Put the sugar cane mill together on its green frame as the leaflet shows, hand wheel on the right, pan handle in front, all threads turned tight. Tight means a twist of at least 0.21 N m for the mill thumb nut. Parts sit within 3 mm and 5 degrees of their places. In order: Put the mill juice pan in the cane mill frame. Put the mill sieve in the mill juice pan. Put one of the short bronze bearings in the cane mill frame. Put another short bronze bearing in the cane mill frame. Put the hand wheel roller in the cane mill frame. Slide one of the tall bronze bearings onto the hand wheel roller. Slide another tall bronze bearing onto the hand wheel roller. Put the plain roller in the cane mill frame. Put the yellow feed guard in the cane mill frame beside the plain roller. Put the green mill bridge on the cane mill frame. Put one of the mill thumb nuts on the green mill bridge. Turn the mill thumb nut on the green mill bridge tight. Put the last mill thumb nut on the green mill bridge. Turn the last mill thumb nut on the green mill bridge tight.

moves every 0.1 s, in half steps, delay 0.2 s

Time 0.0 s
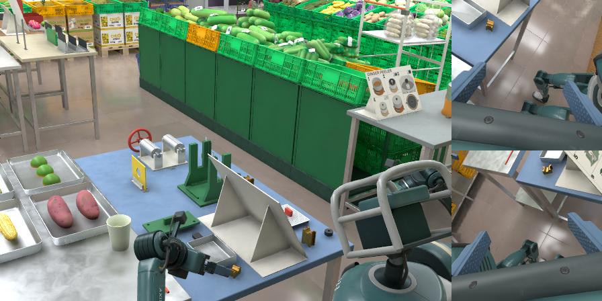C523 R601678553421562497523533591110e694699566 L495686502554563556579486440110e476698414

hold
R500496500 L500496500
R500488500e500488500 L500488500e500488500
R500476500e498476502 L500476500e502472498
R500464500e498466500 L500464500e500462498
R500456500e502454498 L500456500e500458502
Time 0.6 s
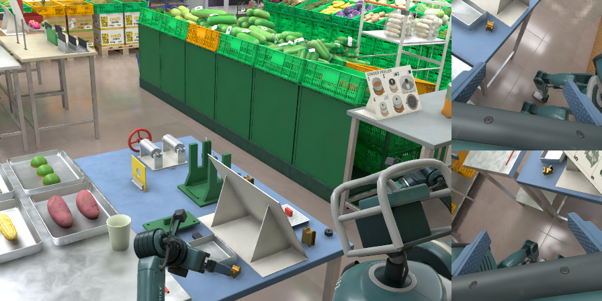C523 R601676553421562497523534591110e694697566 L495684502554563556579486440110e476697414

R500448500e504444496 L500446500e498456506
R500446500e504442496 L500446500e498454508
R500452500e500452500 L500454500e500454502
R500456500e500456500 L500458500e500456500
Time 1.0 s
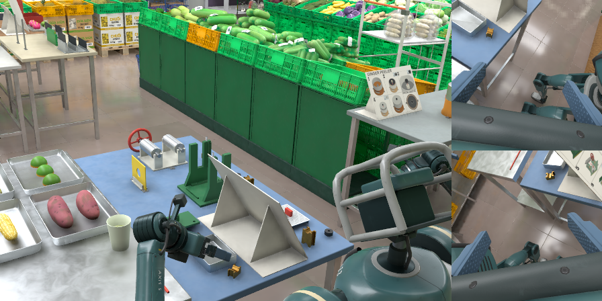C523 R601665553421562497523533591110e695687566 L495673502554563556579486440110e475688415

R500456500e500456500 L500456500e500458502
R500458500e500458500 L500458500e500458500
R500460500e500460500 L500460500e500458500
R500464500e498464502 L500462500e502460500
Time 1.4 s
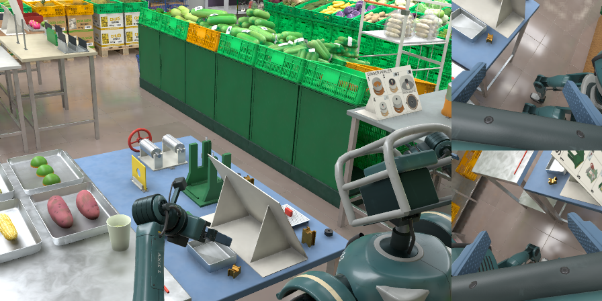C523 R601655553421562497523534591110e695676565 L495663502554563556579486440110e475678415

R500462500e498462502 L500460500e502458500
R500456500e500456500 L500456500e500456500
R500458500e500458500 L500458500e500458500
R500460500e500462500 L500462500e500460498
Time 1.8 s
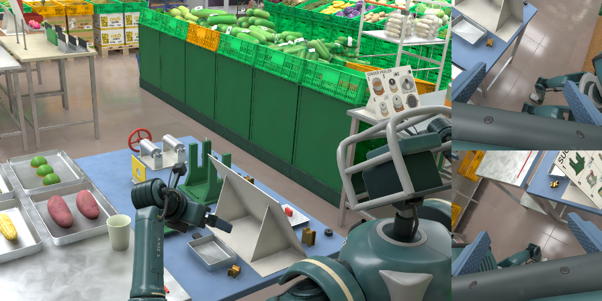C523 R601646553422562497523533591110e695668566 L495654502554563556579486440110e475669415

R500462500e500462500 L500462500e500460498
R500468500e500468500 L500468500e502464500
R500478500e492482506 L500478500e504466492
R500488500 L500490500e504478490
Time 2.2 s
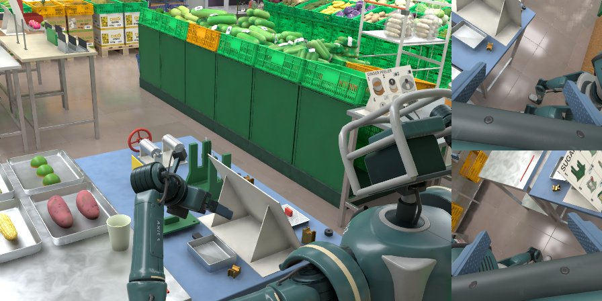C523 R601638553421562497523533591110e695658566 L495645502554563556579486440110e475660415

hold
hold
hold
hold
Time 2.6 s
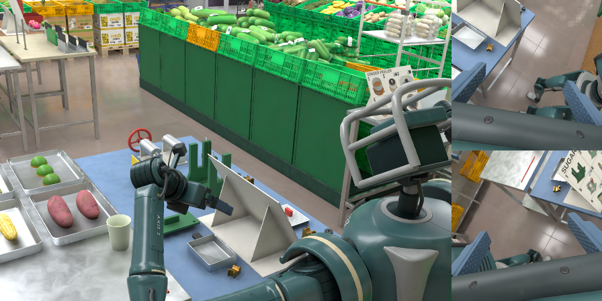C523 R601636553421562497523533591110e694656566 L495644502554563556579486440110e476655413

hold
B505497499
B515491496
B527483493
B537476490
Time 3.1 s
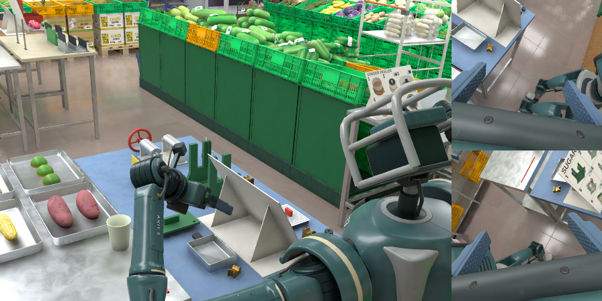C523 R601635553421562497523533591110e694656567 L495643503554563556579486440110e476656415

B544471488
B549468487
B549469487
B546471488
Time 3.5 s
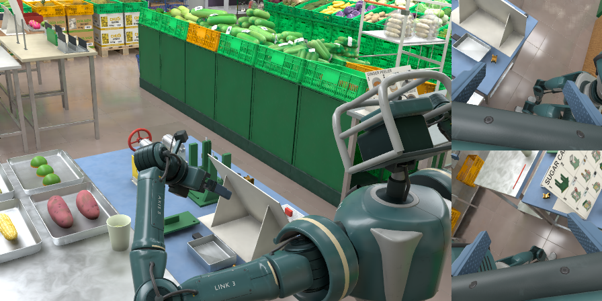C523 R602635571421562500526533591110e695656582 L495643524556563554577486438110e473656436

B540474490
R500500498 B531480492
B520487494
L500498496 B508495497
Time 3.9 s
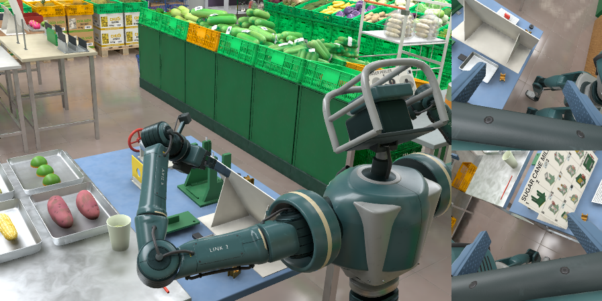C523 R603636596421562502529534590110e697656603 L495643553558563552574486435110e469656465

hold
hold
hold
hold
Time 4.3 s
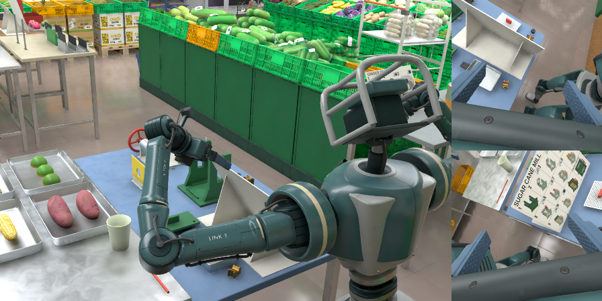C523 R604636602421562503530534589110e698656608 L495643560558563551574486434110e469656473

hold
hold
hold
L498502504
L494510514502504502500
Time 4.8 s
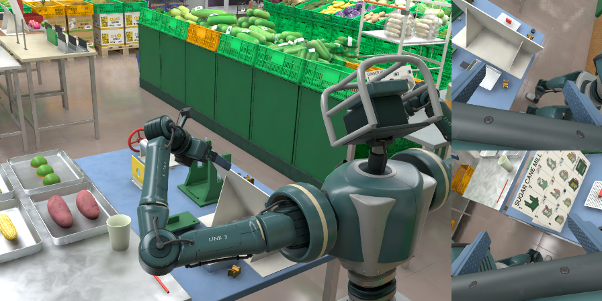C523 R604636602421562503530533589110e698656608 L495643560558563552574486434110e469656473

L489520528506508506500e495506520
L486532545510510508500e495508524
L484546561512514512500e493516538
L484562573513520518500e492516554
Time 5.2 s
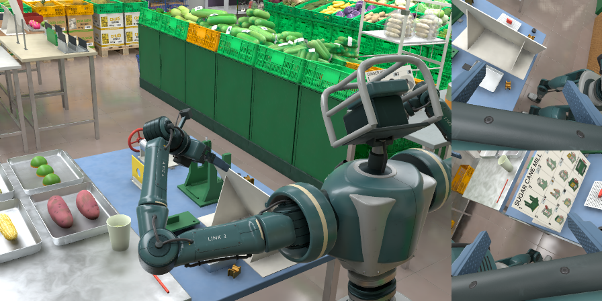C523 R604636602421562503530533589110e698656608 L494645563559563551572489431110e468657475

L485578585515524522500e494518558
L489594590515526528500e496516566
L495610594515532533500e500518572
L501622592515538539500e503512580
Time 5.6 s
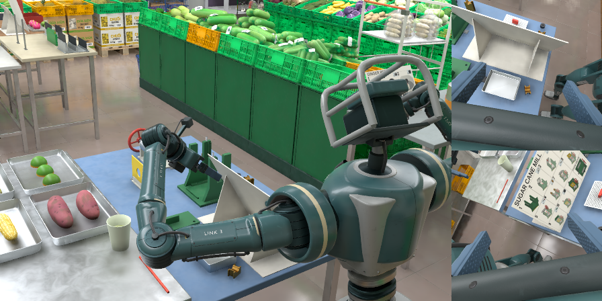C523 R604636602421562503530533589110e698656608 L490659579558565549561504421110e466660487

L505630588514544546500e509510582
L507636580512550552500e513504586
L508636570510554556500e519504587
L504630556508558558500e523504581
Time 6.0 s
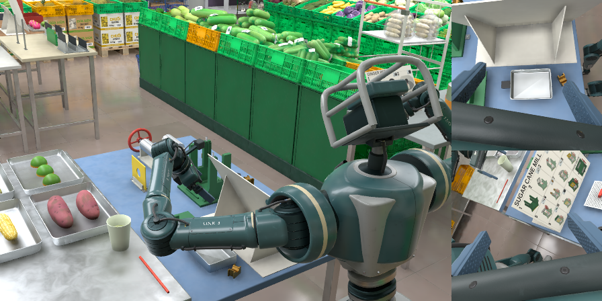C523 R604636602421562503530533589110e698656608 L490685599551576540531527409110e467663504

L498618546504562558500e527496577
L489604538502562558500e529492573
L483588533500562554500e528488561
L477570527500558550500e526490553
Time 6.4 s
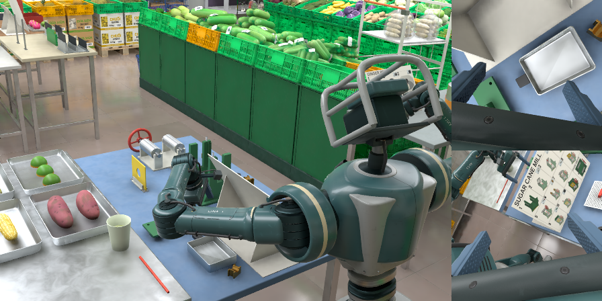C523 R604636602422562503530533589110e698656608 L490714612530592525475533409110e471664523

L477552523498552544500e526492545
L479538519495544536500e523492535
L480524515497534528500e517492527
L486514510499520518500
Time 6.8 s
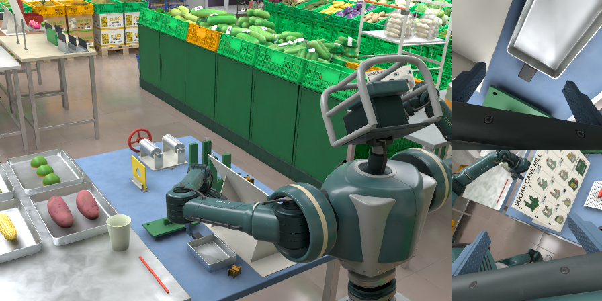C523 R604636602422562503530533589110e698656608 L486730618503599516430514430110e477662536

L492506504498510510500
hold
hold
hold
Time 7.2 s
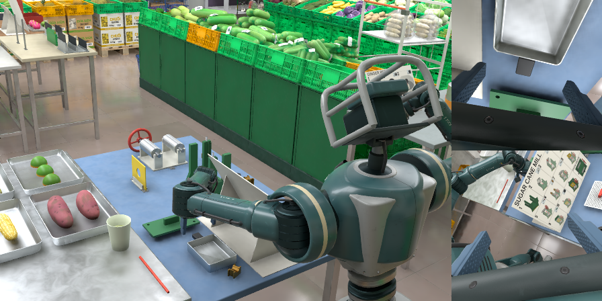C523 R604636602421562503530533589110e698656608 L482734620491599514417500444110e480661540

hold
L500528506500500500460
L500554510500500500460
L502558510500500500460
L500546508500500500460
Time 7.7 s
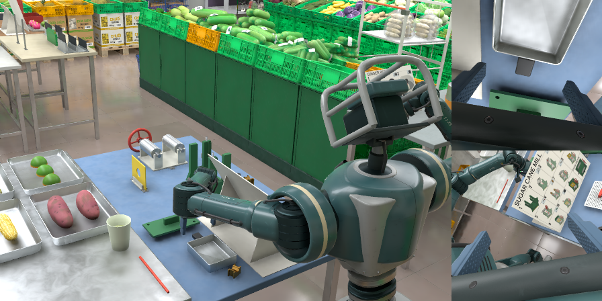C523 R604636602421562503530533589110e698656608 L482736621490598514417500445109e481662541

L500540504500500500465
L498530502
L498516500
hold
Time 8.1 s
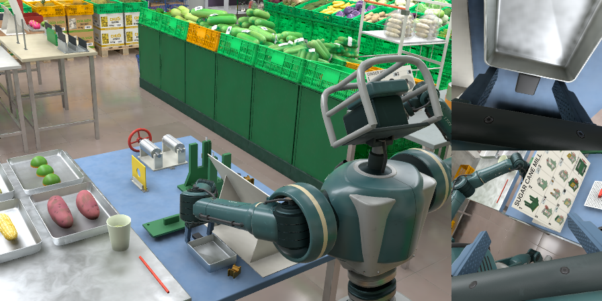C523 R604636602421562503530533589110e698656608 L483747623491599514417500445073e484668544

hold
L500500500500500500460
L500500500500500500460
L502500500500500500460
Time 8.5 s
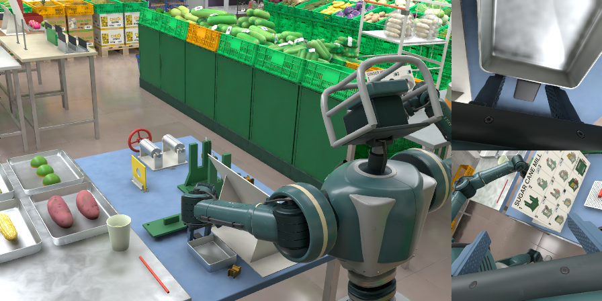C523 R604636602421562503530533589110e698656608 L482749623491599514417500445056e485669544

L500500500500500500462
hold
hold
L500496500
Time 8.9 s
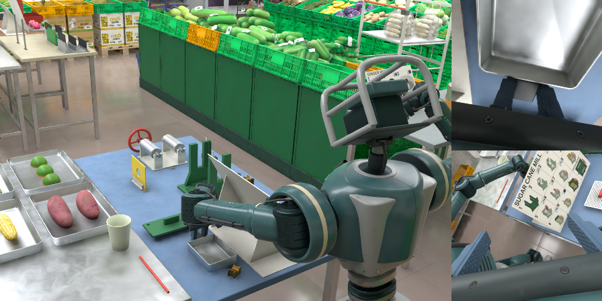C523 R604636602421562503530533589110e698656608 L482749623491599514417500445028e485669544

L500476500
L500456500
L502464500500500500500
hold
L500498500
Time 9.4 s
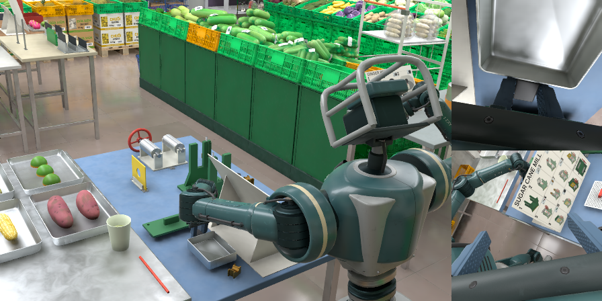C523 R604636602421562503530534589110e698656608 L482745623490598515417500445028e483667543

hold
L500490500
L500450500
L500406500
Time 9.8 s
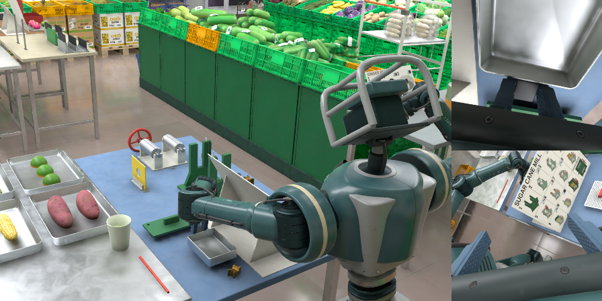C523 R604636602421562503530533589110e698656608 L482743623490598515417500445028e483666543

L502386500
L502386500498500498500
L500386500
L498388500
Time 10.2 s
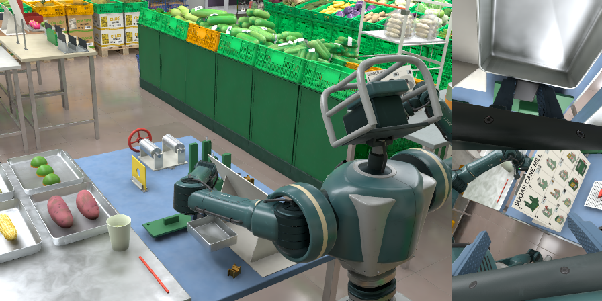C523 R604636602421562503530533589110e698656608 L482726623490598515417500445028e480657541

L500386500
L502388500
L502386500
L502388500
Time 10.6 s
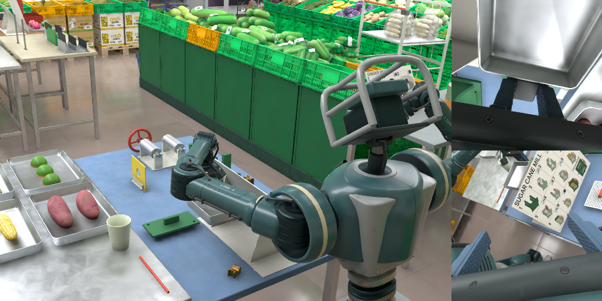C523 R604636602421562503530533589110e698656608 L482701623491598514417500445028e479646540

L500386500
L500396500
L500436500
L500478500
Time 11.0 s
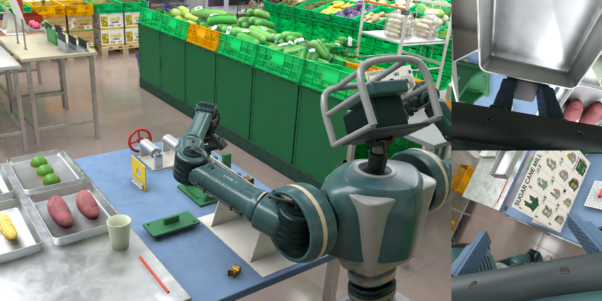C523 R604636602421562503530533589110e698656608 L482676623491599514417500445028e481635541

hold
hold
hold
B499499501
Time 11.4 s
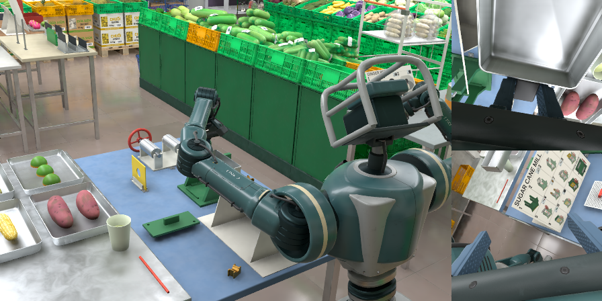C523 R604636602422562503530533589110e698656608 L482668623491599514417500445028e483631542

B499496502
B498493503
B498491504
B497488506
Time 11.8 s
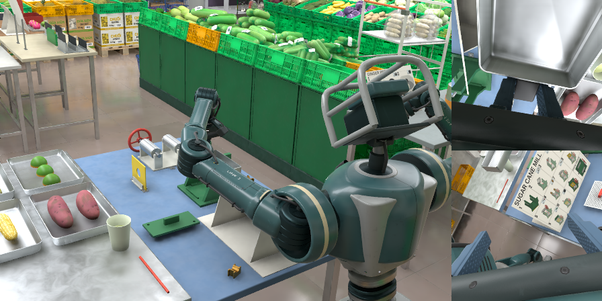C523 R605635602422562503530533589110e699656608 L483668623490598514417500444028e484631541

B497486507
B496483508
B496481509
B495478511
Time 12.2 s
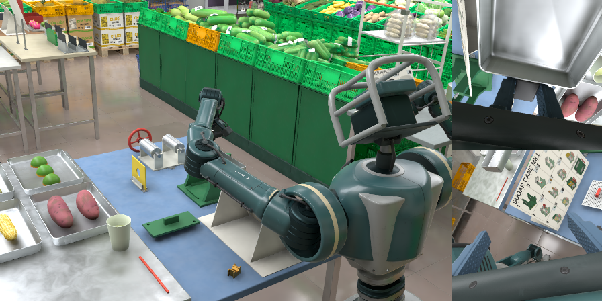C523 R608636605421562502528533590110e702656612 L486668622490598514418500443028e488631541

B495476512
B494474512
B494472513
B493470515
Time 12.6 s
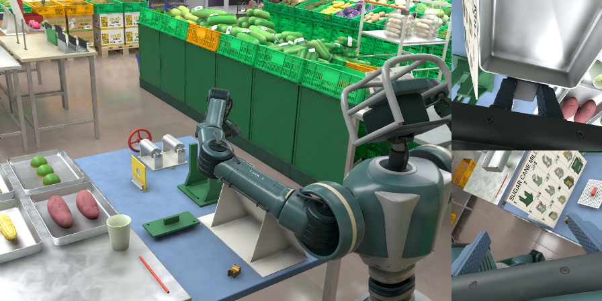C523 R615636609421562499525533591110e708656619 L492668622490598514420500440028e497631541

B493469515
B493467516
B493466517
B492464517
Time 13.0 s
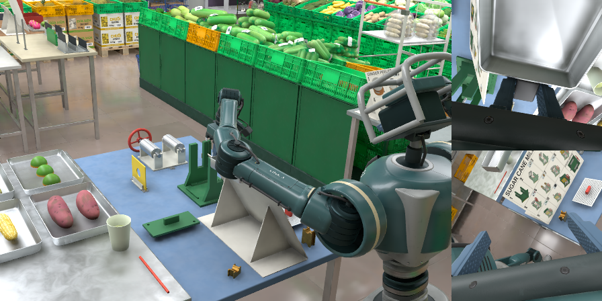C523 R624636614422562495521533592110e716656628 L501668623489598514423500437028e508631542

B492463517
B492462519
B492462519
B491461519
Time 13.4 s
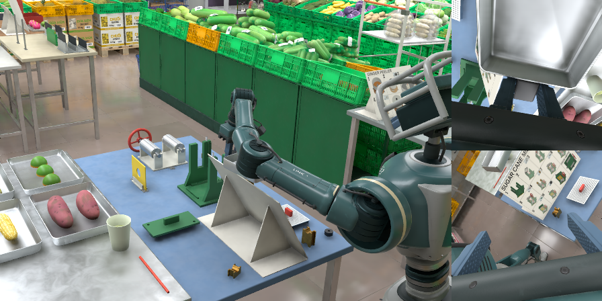C523 R634636622422562491516533593110e725656641 L510668623488598513426500432028e522631543

B491461519
B492461519
B492461519
B492461519
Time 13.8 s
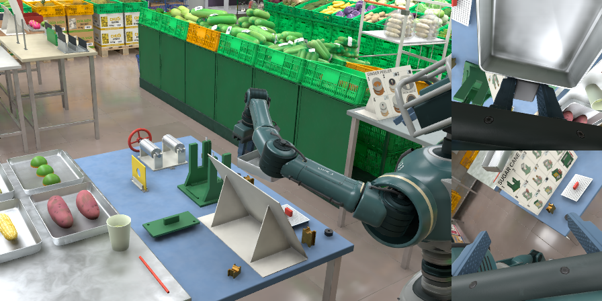C523 R644636630423562486510533594110e734656655 L521668625488598512430500428028e537631545

B492462518
B492463518
B492463518
B492464517
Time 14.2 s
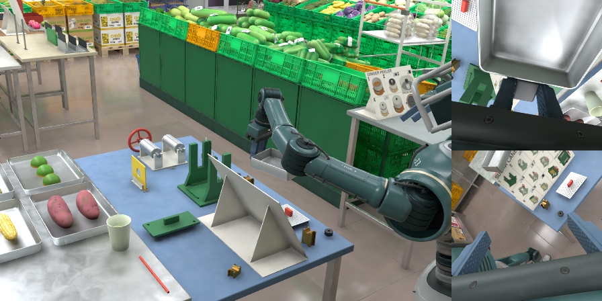C523 R654636640424562482505533594110e742656669 L531668627487598511435500424028e552631548

B492465517
B492467516
B493468516
B494469515
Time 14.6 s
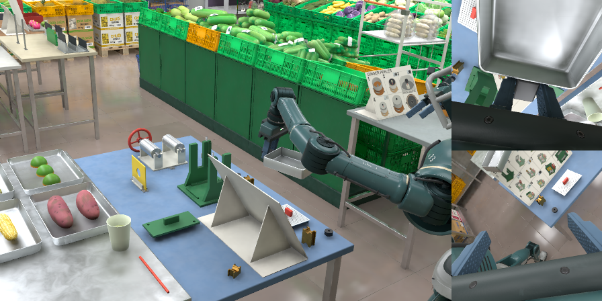C523 R662636649425562478500534594110e749656683 L540668629486598511439500421028e565631552

B494471514
B494474512
B494476512
B495478511
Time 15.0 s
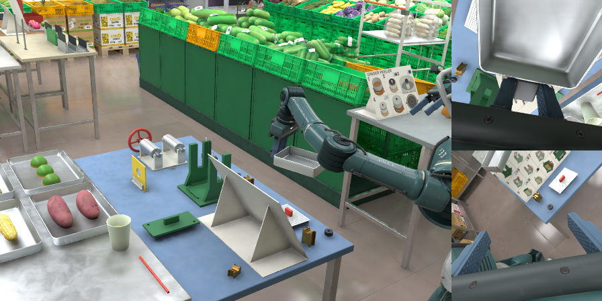C523 R669636657426562474496534594110e754656695 L548668632486598510442500418028e577631556

B496480510
B496482508
B496485507
B497487506
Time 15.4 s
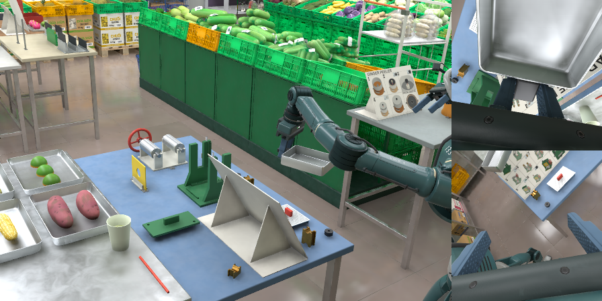C523 R673636662427562472493534594110e757656704 L553668633485598510445500416028e585631559

B498490505
B498492504
B499495503
hold
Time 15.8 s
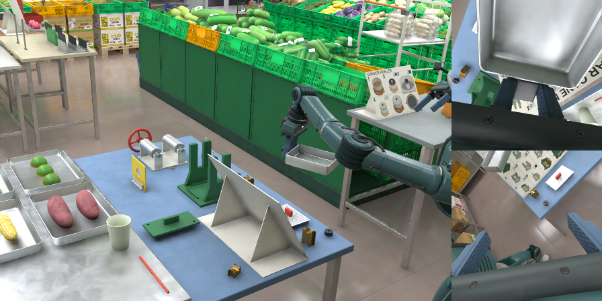C523 R676636666427562471491534594110e759656709 L556668635485598509447500415028e590631561

B501498501
B502496502
B504492504
B506488507
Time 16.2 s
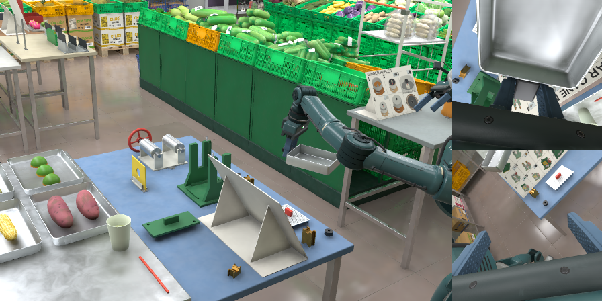C523 R676635666427562471490533594110e759656711 L557668635485598509447500415028e591631561

B508484509
B509480510
B511477512
B513475514
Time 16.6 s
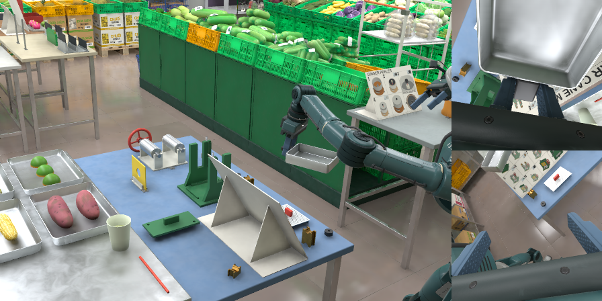C523 R675636672428562469488533594110e757656717 L556668638485598509449500414028e592631564

B514472515
B515470516
B516468517
B518466518
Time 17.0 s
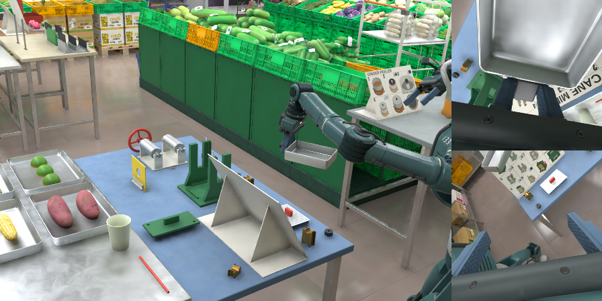C523 R672636684429562466484533593110e753656732 L555668644485598508453500412028e594631572

B519464520
B519464520
B519463520
B519463520
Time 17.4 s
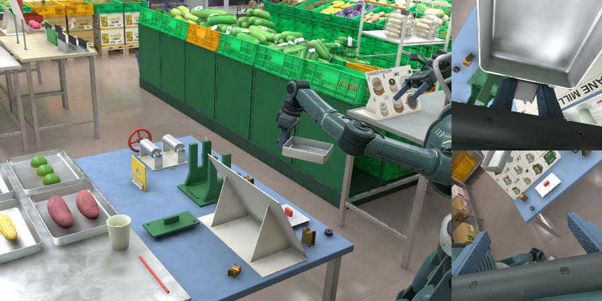C523 R668636699431562462479533592110e746656751 L553668653484598507458500409028e596631583

B519463521
B519463520
B518464520
B518465519
